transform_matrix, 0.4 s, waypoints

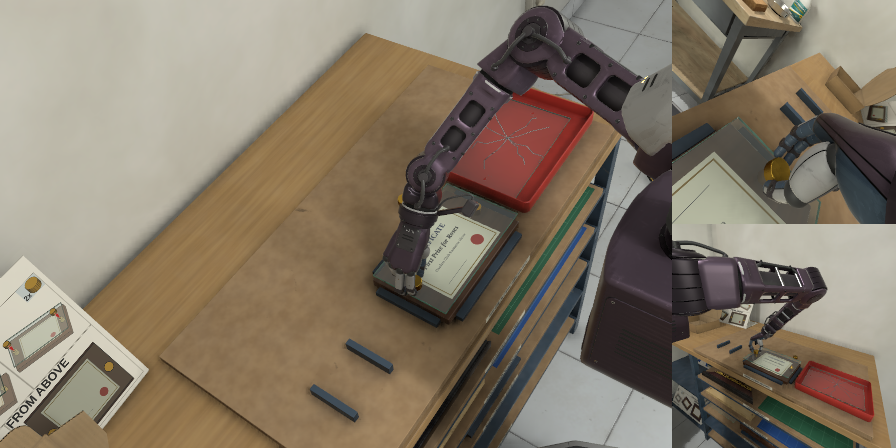R 437 -41 70, 0 0 -100, -11 99 0, 24, tips 13 20 105, 20 58 105, 5 57 106, -8 36 47, -19 36 43. Base. Camera 17 500 1089, 47 -43 -77, -79 -59 -15
matrix: -0.994 -0.109 0.002 0.437 -0.109 0.994 0.001 -0.041 -0.002 0.000 -1.000 0.070; gripper: 0.024; thumb: 0.013 0.020 0.105; index: 0.020 0.058 0.105; middle: 0.005 0.057 0.106; ring: -0.008 0.036 0.047; little: -0.019 0.036 0.043
base: 0.000 0.000 0.000

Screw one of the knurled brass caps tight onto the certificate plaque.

matrix: -0.564 -0.826 0.003 0.438 -0.826 0.564 0.006 -0.041 -0.006 0.001 -1.000 0.070; gripper: 0.035; thumb: 0.013 0.016 0.105; index: 0.020 0.063 0.105; middle: 0.005 0.064 0.106; ring: -0.008 0.035 0.051; little: -0.018 0.034 0.047
